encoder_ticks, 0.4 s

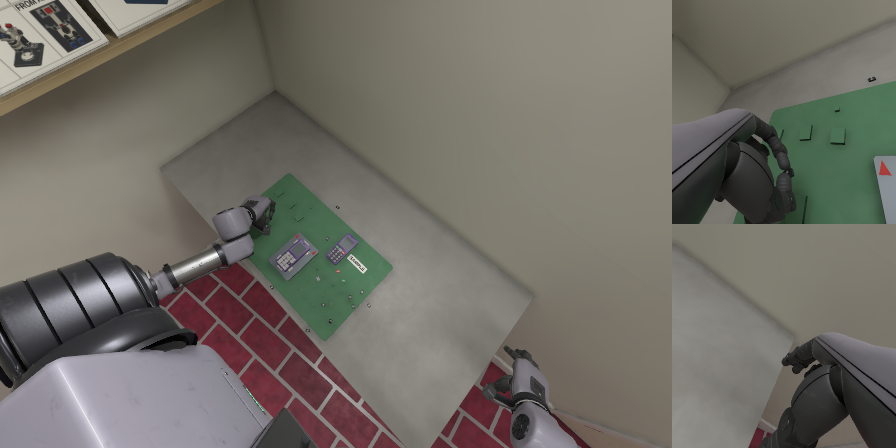R joints -9 36 105 -151 56 -170, 428 -319 131, 0 0 -100, 100 0 0, 96, tips 15 -12 123, 26 105 124, 5 106 125, -16 106 122, -40 102 103. L joints -35 30 108 -7 -46 62, 297 452 75, 3 -3 -100, -83 -56 -1, 0, tips 15 -37 109, 22 -55 110, 5 -44 65, -12 -41 58, -27 -39 53. Torso joints 621. Base. Head 45 68. Camera 201 40 889, 27 27 -92, 70 -71 0
1942,2456,3240,331,2691,118,96,15,-12,123,26,105,124,5,106,125,-16,106,122,-40,102,103,1651,2392,3277,1965,1529,2756,0,15,-37,109,22,-55,110,5,-44,65,-12,-41,58,-27,-39,53,621,0,0,2048,2554,2818

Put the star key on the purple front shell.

1943,2455,3241,330,2690,118,96,15,-12,123,26,105,124,5,106,125,-16,106,122,-40,102,103,1549,2274,3368,1995,1624,2471,0,16,-42,106,22,-50,107,5,-45,64,-12,-42,57,-27,-39,52,621,0,0,2048,2554,2818
